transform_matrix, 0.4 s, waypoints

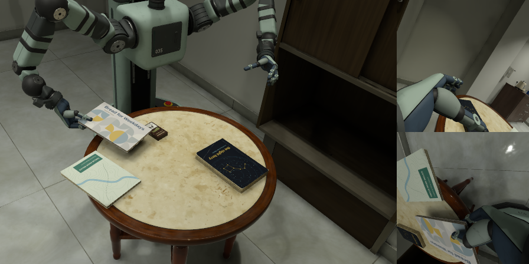R 300 -430 609, 73 68 -1, 0 -1 -100, 2, tips 14 28 104, 17 43 105, 7 43 103, -11 40 101. L 535 88 757, 10 -99 -13, -99 -9 -7, 81, tips 13 10 103, 18 -89 104, 3 -89 105, -11 -90 102. Camera 1216 -830 1340, -57 56 -61, 64 76 10
right matrix: 0.679 -0.005 0.734 0.300 -0.734 -0.013 0.679 -0.430 0.006 -1.000 -0.013 0.609; gripper: 0.002; thumb: 0.014 0.028 0.104; index: 0.017 0.043 0.105; middle: 0.007 0.043 0.103; ring: -0.011 0.040 0.101
left matrix: -0.055 -0.993 0.101 0.535 -0.138 -0.093 -0.986 0.088 0.989 -0.068 -0.132 0.757; gripper: 0.081; thumb: 0.013 0.010 0.103; index: 0.018 -0.089 0.104; middle: 0.003 -0.089 0.105; ring: -0.011 -0.090 0.102

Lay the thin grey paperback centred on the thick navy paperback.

right matrix: 0.651 0.014 0.759 0.342 -0.759 -0.006 0.652 -0.391 0.013 -1.000 0.006 0.638; gripper: 0.000; thumb: 0.019 0.067 0.081; index: 0.016 0.020 0.091; middle: 0.005 0.034 0.099; ring: -0.010 0.037 0.099
left matrix: -0.056 -0.993 0.101 0.535 -0.137 -0.093 -0.986 0.088 0.989 -0.069 -0.131 0.757
